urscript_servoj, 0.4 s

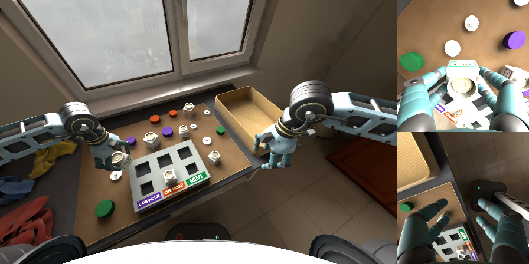R joints 109 71 -102 136 -81 90 59, 342 -223 192, 0 0 -100, -100 -9 0, 53, tips 19 -35 131, 19 34 131, -19 34 131, -19 -34 131. L joints 98 81 -105 128 -94 84 34, 369 305 120, 0 1 -100, 98 -22 0, 50, tips 19 32 130, 19 -34 131, -19 -34 131, -19 33 131. Torso joints 638. Base. Head 0 51. Camera 129 1 583, 63 0 -78, 0 -100 0
servoj([1.8995, 1.2352, -1.7737, 2.3653, -1.4185, 1.5677, 1.0268]) # right
rq_move(135) # right
set_thumb([0.019, -0.035, 0.131]) # right
set_index([0.019, 0.034, 0.131]) # right
set_middle([-0.019, 0.034, 0.131]) # right
set_ring([-0.019, -0.034, 0.131]) # right
servoj([1.7116, 1.4194, -1.8398, 2.2333, -1.6421, 1.4607, 0.5976]) # left
rq_move(141) # left
set_thumb([0.019, 0.032, 0.130]) # left
set_index([0.019, -0.034, 0.131]) # left
set_middle([-0.019, -0.034, 0.131]) # left
set_ring([-0.019, 0.033, 0.131]) # left
set_torso([0.638])
set_base([0.000, 0.000, 0.0000])
set_head([-0.0026, 0.8878])

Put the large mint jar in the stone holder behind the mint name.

servoj([1.9007, 1.2382, -1.7677, 2.3664, -1.4137, 1.5714, 1.0260]) # right
rq_move(133) # right
set_index([0.019, 0.035, 0.131]) # right
set_middle([-0.019, 0.035, 0.131]) # right
set_ring([-0.019, -0.035, 0.131]) # right
servoj([1.7095, 0.9339, -1.8115, 2.0940, -1.5636, 1.4179, 0.4814]) # left
rq_move(175) # left
set_thumb([0.019, 0.016, 0.127]) # left
set_index([0.019, -0.009, 0.125]) # left
set_middle([-0.019, -0.009, 0.125]) # left
set_ring([-0.019, 0.007, 0.124]) # left
set_torso([0.636])
set_base([0.000, 0.000, 0.0002])
